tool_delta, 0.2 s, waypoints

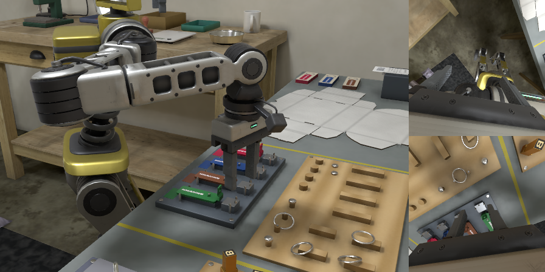R 66 379 708, 0 100 0, -69 0 -72, 47. L -139 155 1388, 0 100 0, 26 0 -96, 110. Base. Camera 457, 0 39 92, 100 0 0

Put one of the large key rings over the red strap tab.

R520493500499501518500 L500500500
